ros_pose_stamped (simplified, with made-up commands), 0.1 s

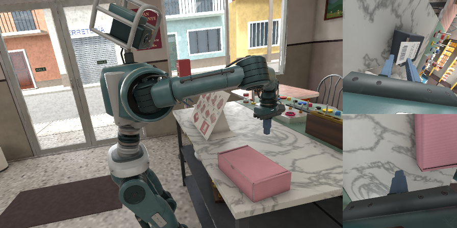R 552 -188 142, 1 2 -100, -100 -4 -1, 0. L 521 611 106, 71 -6 -70, 70 -6 71, 31. Base. Camera -62 -849 530, 26 92 -30, 95 -30 -11
right_pose: {position: {x: 0.5521, y: -0.1879, z: 0.1422}, orientation: {x: -0.723, y: 0.691, z: 0.004, w: 0.008}}
right_gripper: {position: 0.0000}
left_pose: {position: {x: 0.5206, y: 0.6107, z: 0.1060}, orientation: {x: 0.679, y: 0.624, z: 0.262, w: 0.286}}
left_gripper: {position: 0.0307}
base: {forward: 0.0000, left: 0.0000, turn_left: 0.000}

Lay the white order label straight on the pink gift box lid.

right_gripper: {position: 0.0003}
left_pose: {position: {x: 0.5270, y: 0.6100, z: 0.0890}, orientation: {x: 0.678, y: 0.624, z: 0.262, w: 0.286}}
base: {forward: 0.0000, left: -0.0001, turn_left: 0.000}
